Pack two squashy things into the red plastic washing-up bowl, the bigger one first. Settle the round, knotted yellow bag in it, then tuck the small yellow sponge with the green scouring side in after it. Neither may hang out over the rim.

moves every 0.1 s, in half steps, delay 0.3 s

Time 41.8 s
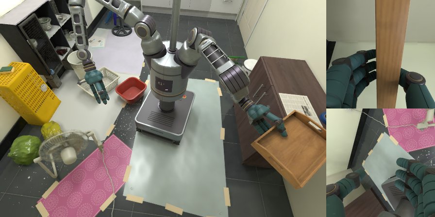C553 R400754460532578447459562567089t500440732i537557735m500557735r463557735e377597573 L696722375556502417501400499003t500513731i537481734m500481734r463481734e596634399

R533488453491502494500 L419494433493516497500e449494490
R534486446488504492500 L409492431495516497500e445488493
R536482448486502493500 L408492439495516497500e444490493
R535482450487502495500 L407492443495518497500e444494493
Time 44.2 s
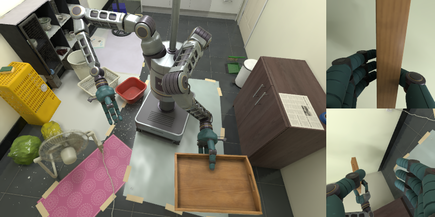C553 R434741409540547422479588542089t500440732i537557735m500557735r463557735e362647568 L580742330493500400499400500003t500513731i537481734m500481734r463481734e521652407

Re499504494 L396518511494522501500e462526522
L394516511496524501500e464520522
L394514511496524501500
R502498502 L394520511496524501500
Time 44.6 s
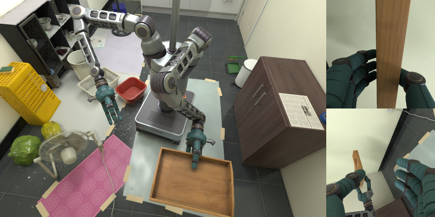C553 R433741409540547421479588542089t500440732i537557735m500557735r463557735e362647568 L556747332477500403500400500003t500513731i537481734m500481734r463481734e510657413

L398516508496522501500
L400514510496522501500t500485493e470516522
L410512510496520501500e475514519
L426508507496516503500e481516516
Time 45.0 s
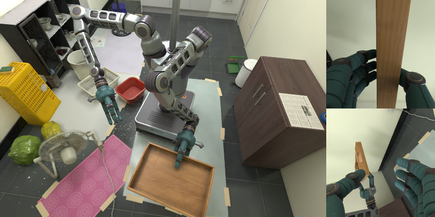C553 R433741409540547421479588542089t500440732i537557735m500557735r463557735e362647568 L532752335461500408499400500003t500513731i537481734m500481734r463481734e501661419

L452506506496512503500e486514511
L480498504e493510505
L500494502
hold
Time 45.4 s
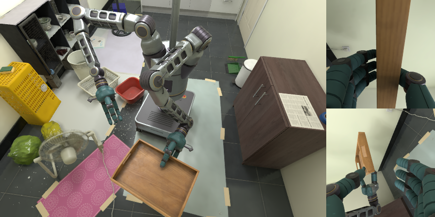C553 R433741409540547422479588542089t500440732i537557735m500557735r463557735e362647568 L512756337449500414499400500003t500513731i537481734m500481734r463481734e497662423

hold
hold
L502492500497500505500
R504494501 L504492499
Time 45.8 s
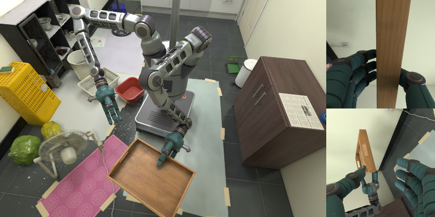C553 R433741409540547421479588542089t500440732i537557735m500557735r463557735e362647568 L512756337449500414499400500003t500513731i537481734m500481734r463481734e496663423

hold
L504494501
hold
hold
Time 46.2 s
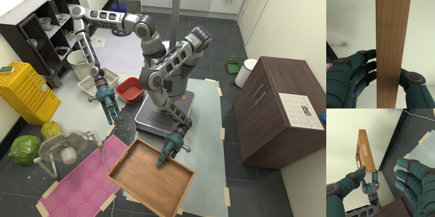C553 R434741409540547422479588542089t500440732i537557735m500557735r463557735e362647568 L512755337449500414500400500003t500513731i537481734m500481734r463481734e497663423

R511500496496500499500t500503500i500498500m500497500r500497500
R524504489491500496500m500498500r500498500
R539508480487502495500t500502500r500498500
R550512476482502491500t500504500i500498500m500498500r500498500
R558514472480502490500t500501500i500499500m500499500r500499500e523656512
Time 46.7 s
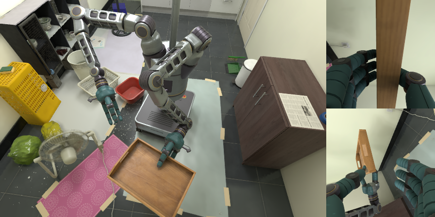C553 R435742408541545421479589540088t500441732i537557735m500556735r463557735e362653569 L512755337449500414500400500003t500513731i537481734m500481734r463481734e497663423

R559516470480504490500e533658510
R559514470480504490500e546658505
R559516468480504490500e556656505
R559516468480502490500
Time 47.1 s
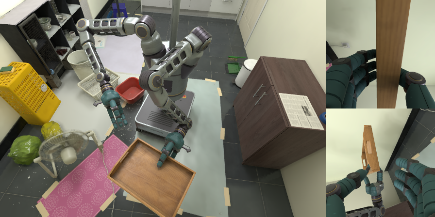C553 R445745402543532416485595529084t500443732i537555735m500555735r463555735e366683571 L512756337449500414500400500003t500513731i537481734m500481734r463481734e497663423

R560516465480502490500
R559514458484502491500 L502494502495500503500
R559512447486502493500
R555508440491502496500
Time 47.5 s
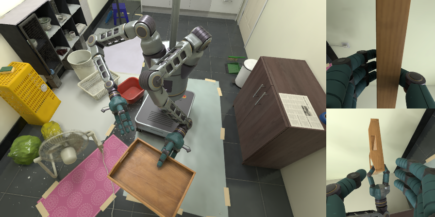C553 R459748393544514411494599512084t500443732i537555735m500555735r463555735e380715571 L512755337449500414500400500003t500513731i537481734m500481734r463481734e497662423

R544504436
R536500436500502500500
R533498438i500499500r500499500
R531502443t500506500i500494500m500494500r500494500
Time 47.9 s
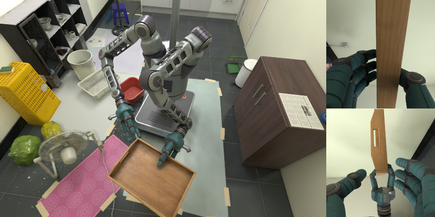C553 R469750382543505410498600505084t500443732i537555735m500555735r463555735e391733561 L512756337449500414500400500003t500513731i537481734m500481734r463481734e497663423

R529504449t500512500i500488500m500488500r500488500
R524506456t500512500i500488500m500488500r500488500
R517508464t500512500i500487500m500488500r500488500
R516510468t500503499i500498499m500498499r500498499
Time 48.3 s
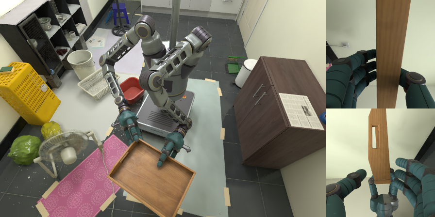C553 R476751369543505410498600504080t500445732i537552735m500553735r463552735e393736547 L512755337449500414500400500003t500513731i537481734m500481734r463481734e497663423

R516512470t500510498i500495499m500495499r500495499
R515510474t500504500i500496500m500496500r500496500
R512506479t500509500i500489500m500490500r500490500
R507502486t500510501i500489500m500489500r500489500
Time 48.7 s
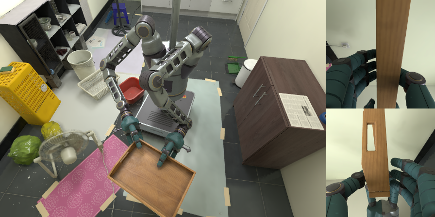C553 R480754361543505410497600504057t500456732i537541734m500541734r463541734e396739539 L512755337449500414500400500003t500513731i537481734m500481734r463481734e497663423

Rt500510501i500488500m500489500r500488500
Rt500511500i500489500m500489500r500489500
Rt500507500i500494500m500494500r500494500
Rt500505500i500495500m500496500r500495500
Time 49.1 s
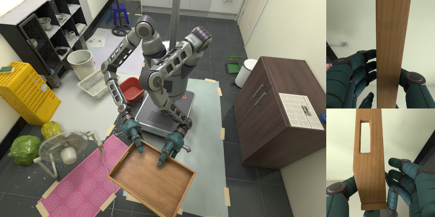C553 R481756356543505410497600505034t500467732i537529734m500530734r463530734e398741535 L512755337449499414500400500003t500513731i537481734m500481734r463481734e497663423

Rt500504500i500495500m500496500r500496500
Rt500504500m500496500r500496500
Rt500505500i500495500m500496500r500496500
Rt500504500i500495500m500496500r500496500 Lt500486494i500514494m500513495r500513495
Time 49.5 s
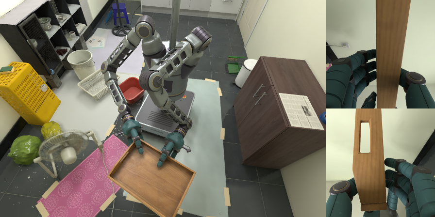C553 R481756357543506410497600505021t500474732i537522734m500524734r463523734e398740535 L512755337449499414500400501003t500513731i537481734m500481734r463481734e497663423

Rt500504500i500495500m500496500r500496500
Rt500505500i500495500m500496500r500496500
Ri500501500m500496500r500495500
Rt500499500i500501500m500496500r500499500
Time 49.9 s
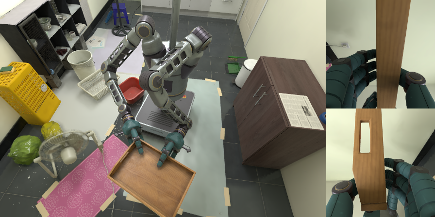C553 R481756357543506410497600505011t500479732i537516735m500518734r463517734e398740535 L512755337449499414500400501003t500513731i537482734m500481734r463481734e497663423

Rt500499500m500495500r500501500
Rt500507498i500495499m500498499r500497499
Rt500516494i500491497m500495497r500492497
Rt500523490i500487495m500491495r500488495
Rm500490495
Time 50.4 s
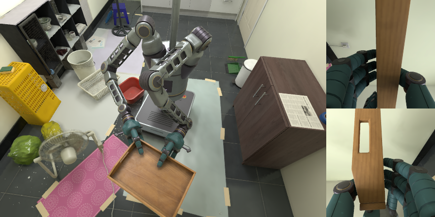C553 R481756357543506410497600505006t500480732i537516735m500515735r463516735e398740535 L512755337449499414501400500003t500513731i537481734m500481734r463481734e497663423

Rm500489496r500488496
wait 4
L502496500500500500500t500490496i500510496m500509497r500509497
Lt500497499i500503499m500503499r500503499
Lt500501500i500499500m500499500r500499500
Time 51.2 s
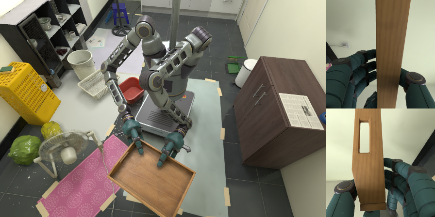C553 R481756357543506410497600505003t500483731i537514734m500515734r463515735e398740535 L512755337449499414500400500003t500513731i537482734m500481734r463481734e497663423

L500494502t500501500i500499500m500499500r500499500
Lt500502500i500499500m500499500r500498500
Lt500503499i500500499m500499499r500499499
Lt500509500i500497499m500496499r500495499
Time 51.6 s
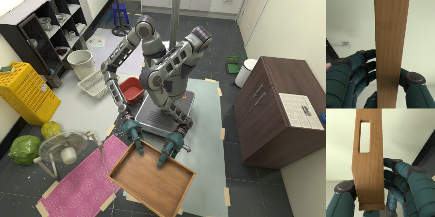C553 R481756357543506410497600505003t500483731i537515734m500515734r463514734e398740535 L512756337448501414500400499008t500514731i537478735m500478735r463478735e496662423

Lt500519500i500491499m500490499r500488499
Lt500524500i500486498m500485499r500484499
L502496502t500522501i500483499m500482499r500478500
Lt500519500i500479498m500477499r500481500
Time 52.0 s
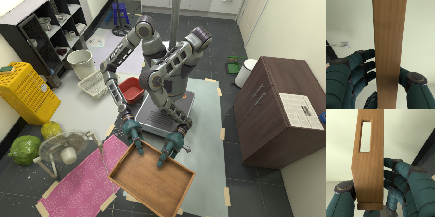C553 R481756357542507410497600507003t500483731i537515735m500515734r463514734e396739535 L512755337449500414500400500022t500522731i537471735m500472734r463472734e497663423

Ri500486494m500488495 Lt500512501i500479499m500488501r500490501
Rt500518492r500486494 Li500490500m500497501r500498501
Lt500503500i500502501m500504501r500503501
Li500509501
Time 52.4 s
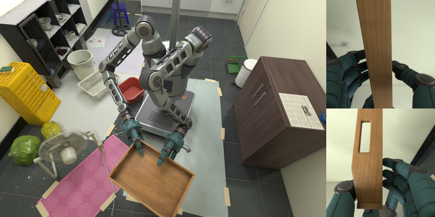C553 R481756357542509410496600508004t500485731i537516735m500516735r463517735e394736533 L512755337449499414500400500069t500546732i537448733m500449734r463450734e497663423

Li500508501r500502500
Li500505501
hold
hold
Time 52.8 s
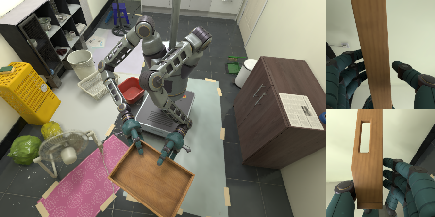C553 R481756357542510410495600508004t500485731i537516735m500516735r463517735e394736533 L512755337449499414500400500068t500549732i537450734m500453735r463453735e497663423

hold
Lt500504500i500497500m500497500r500497500
R500492498 L503496504t500509500i500491500m500492500r500492500
R496492493 L505496507i500492500
R493492485 L506496511
R490492480493500495500 L509498513
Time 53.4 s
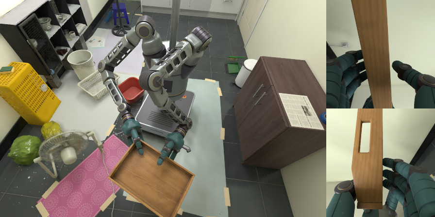C553 R481756356542509410495600508004t500485731i537516735m500516735r463517735e394736533 L512755337449499414500400500073t500552732i537451735m500451735r463451735e497663423

R485492475 L509498516
R482492471 L512496520
R481492467 L512496520
R484492469 L512496520
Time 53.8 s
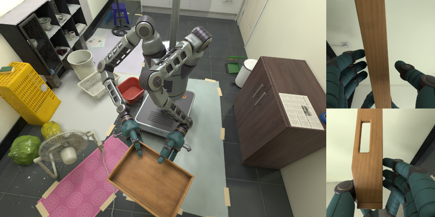C553 R479756352543510410496600509004t500485731i537516735m500516735r463517735e393734529 L514755339449500414500400500083t500557732i537446735m500445735r463446735e497663423

R482494469t500517493i500485494m500486494r500485494 L512498520500500500500
R482492473 L512496518
R485492478 L509496515
R491492484 L506496511
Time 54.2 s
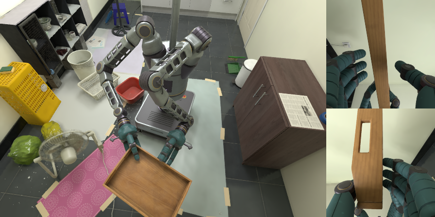C553 R474756345543509410496600508004t500485731i537516735m500517735r463517735e393733524 L516755343449500414500400500084t500557732i537446735m500445735r463446735e497664423

R496490491 L504498507
hold
L502496502
hold
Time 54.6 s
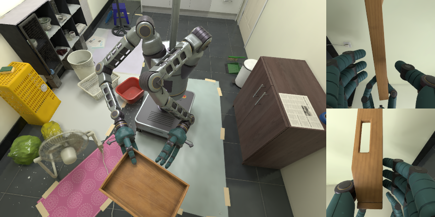C553 R472756341543510410496600509004t500485731i537516735m500517735r463517735e393732521 L517755346449500414500400500084t500557732i537446735m500445735r463446735e497665424

R502490502493500495500
R493486505495498497500
R478478513496496499500
R458466523498494500500
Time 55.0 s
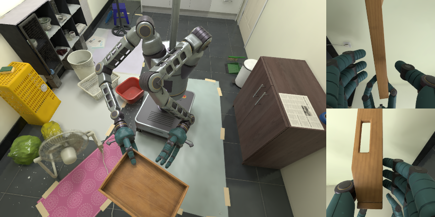C553 R471756341542510410496600509004t500485731i537516735m500517735r463517735e393731521 L518755346449500414500400500084t500557732i537446735m500445735r463446735e497665423

R445458529502492502500
R437450533505490503500
R435450533505490503500t500516493r500484493
R433448534505488503500e453414522
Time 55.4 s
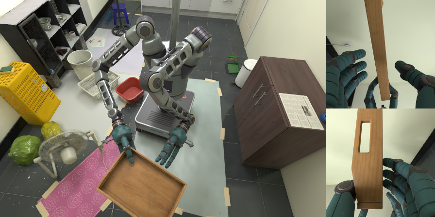C553 R465753344544514411493599512004t500485731i537516735m500517735r463517735e381717522 L517755346449500414500400500084t500557732i537446735m500445735r463446735e497665423

R427448535505488505500e458408525
R424446538507488507500e464404524
R416442541507488507500e469398529
R413440544509486506500e477400527
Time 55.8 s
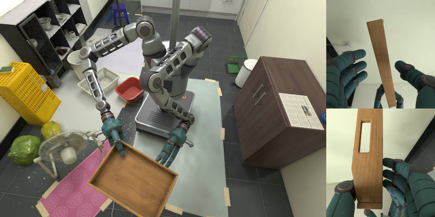C553 R449743353550526417486597522004t500485731i537516735m500517735r463517735e367689525 L517755346449500414500400500084t500557732i537446735m500445735r463446735e497665423

R411438544509486506500e484410532
R414442548509488506500e491418526
R415448556507488507500
R419452563507488507500
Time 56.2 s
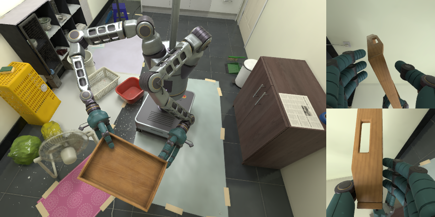C553 R431733363554539425477592531004t500485731i537516735m500517735r463517735e361659529 L517755346449500414500400500084t500557732i537446735m500445735r463446735e497665423

R425460574508488509500
R432464579506488509500
R433466585506488509500e502468551
R434468587506486509500t500515494i500484494m500485494e504474548
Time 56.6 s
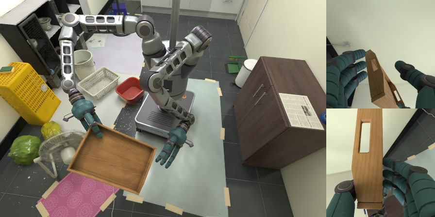C553 R415726374556550434468587538004t500485731i537516735m500517735r463517735e362637536 L517755346449500414500400500084t500557732i537446735m500445735r463445735e497665423

R432470587506486509500e507468544
R434468587505486507500e507468537
R434468587505486507500e507472535
R436468586508488509500e507478533
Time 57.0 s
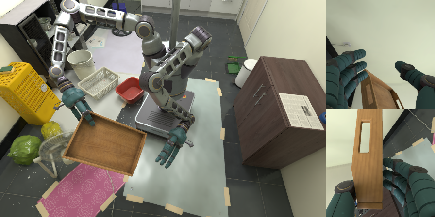C553 R401721393555561443455579541004t500485731i537516735m500516735r463517735e364623546 L517755346449500414500400500084t500557732i537446735m500445735r463445735e497665423

R434468587508488509500e509474527
R434470587508486509500e511476524
R434470589508486509500e511476522
R434468587510488508500e510480518
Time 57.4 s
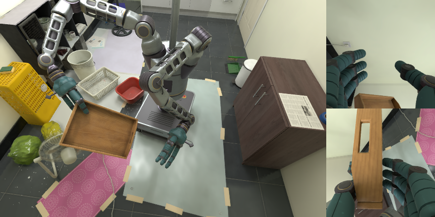C553 R387716412553570453444571543004t500484731i537516735m500516734r463517735e368612554 L517755346449500414500400500084t500557732i537446735m500445735r463445735e497665423

R434468587510488508500
R434470589510486508500
R434472589508486509500
R436474588508486511500e505490513
